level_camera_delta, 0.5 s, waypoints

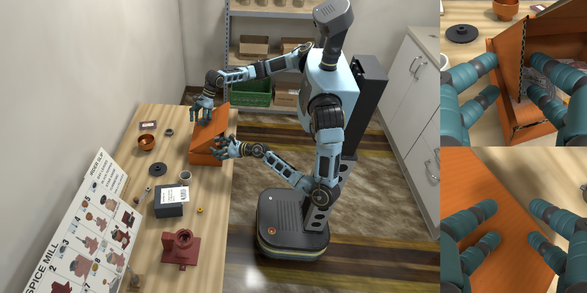R -106 910 1095, -38 85 -37, -70 0 71, 28, tips 19 -22 131, 19 22 131, -19 22 131, -19 -22 131. L -20 941 943, -87 31 38, 37 -10 92, 28, tips 19 22 131, 19 -22 131, -19 -22 131, -19 22 131. Base. Camera 1862, 0 70 71, 100 0 0

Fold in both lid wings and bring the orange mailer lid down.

R500500500500500500499t500500500i500500500m500501500r500500500 L529481476489507479501t500500500i500500500m500500500r500501500 B500500500
